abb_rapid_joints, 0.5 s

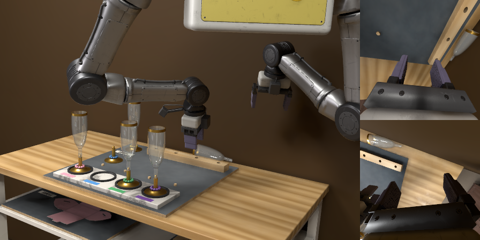R joints -3 15 -23 129 5 -105 37, 359 -166 1115, 29 0 -96, -14 -99 -5, 94. L joints 24 30 -75 111 17 -80 139, 333 79 996, 25 -7 -96, 86 -44 26, 52. Torso joints 731. Base. Camera -977 247 1379, 97 -9 -23, -8 -100 3
T_ROB_R: MoveAbsJ [-2.5,14.6,-23.5,129.3,5.1,-105.3,37.0], vmax, fine, tool0;
T_ROB_R: g_MoveTo 94.0;
T_ROB_L: MoveAbsJ [23.9,30.3,-75.3,111.0,17.4,-80.1,138.5], vmax, fine, tool0;
T_ROB_L: g_MoveTo 51.6;
Set_torso [730.8];
Set_base [0.0,0.0,0.0];

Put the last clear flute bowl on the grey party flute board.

T_ROB_R: MoveAbsJ [-2.6,14.6,-23.4,129.3,5.2,-105.3,37.0], vmax, fine, tool0;
T_ROB_L: MoveAbsJ [29.9,22.7,-74.4,89.0,15.1,-62.6,132.0], vmax, fine, tool0;
